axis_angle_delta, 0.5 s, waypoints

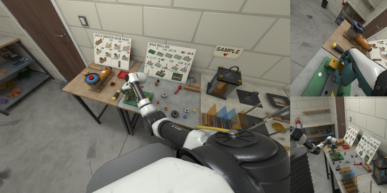R 593 -99 53, -1 0 -100, 65 76 -1, 16, tips 18 25 107, 17 67 108, 6 45 63, -10 43 55, -22 42 51. Base. Head -22 52. Camera 63 -31 701, 57 -23 -79, -38 -93 0

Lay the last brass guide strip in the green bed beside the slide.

position: 0.0 0.0 -0.1; rotation: 0.34 -0.47 0.81 0.4; gripper: 0.1; thumb: 0.0 1.0 -0.4; index: 0.2 -1.2 -0.5; middle: 0.0 0.0 0.0; ring: 0.0 0.0 0.0; little: 0.0 0.0 0.0
base: 0.0 0.0 0.0
